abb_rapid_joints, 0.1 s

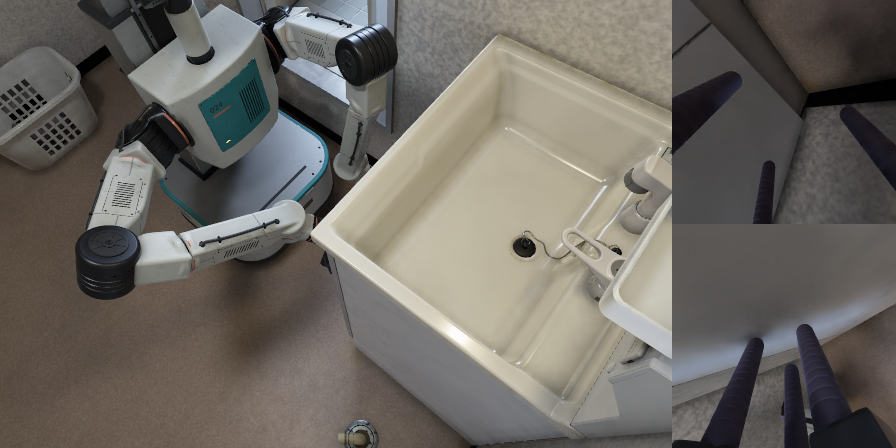R joints 119 41 46 128 9 40 123, 601 -32 441, 66 49 -57, 21 -85 -49, 42. L joints 118 -7 12 126 22 58 30, 511 209 230, 56 27 -78, -81 39 -45, 116. Torso joints 209. Camera 907 -392 1507, -36 29 -89, 75 65 -9
T_ROB_R: MoveAbsJ [118.5,41.4,45.6,128.4,8.8,40.0,122.9], vmax, fine, tool0;
T_ROB_R: g_MoveTo 42.2;
T_ROB_L: MoveAbsJ [117.8,-7.2,12.0,126.4,22.5,58.3,29.9], vmax, fine, tool0;
T_ROB_L: g_MoveTo 115.6;
Set_torso [209.0];

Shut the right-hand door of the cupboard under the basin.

T_ROB_R: MoveAbsJ [118.1,41.5,45.9,129.7,7.7,41.5,123.0], vmax, fine, tool0;
